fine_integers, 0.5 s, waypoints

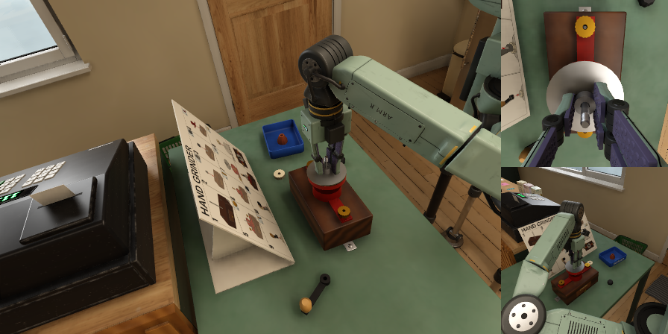R 609 -134 166, 0 0 -100, -98 19 0, 20. Base. Camera 915 273 672, -23 -69 -69, -87 46 -17
60927,-13358,16606,-19949,24229,-17,1984,0,0,0

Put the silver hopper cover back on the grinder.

60922,-13358,16470,-19945,24253,-28,5004,-1,1,0
